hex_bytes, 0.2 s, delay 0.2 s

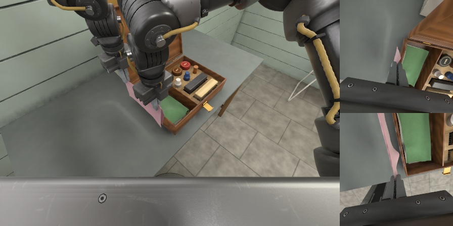R -46 367 267, 0 100 0, 71 0 71, 3. L -181 367 403, 0 100 0, 71 0 71, 2. Base. Head 0 57. Camera 583, 0 84 54, 100 0 0

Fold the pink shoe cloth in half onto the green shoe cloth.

800800800800800800FFF800800800800800800FF6800800800800800
